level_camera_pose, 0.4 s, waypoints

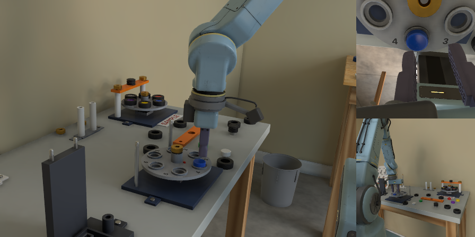R 64 285 658, -1 100 1, 10 -1 100, 34. Base. Camera 367, 2 32 95, 100 -5 0
R516571414499600501510499600034 B500500500

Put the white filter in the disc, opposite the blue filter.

R529576445499600500538500593034
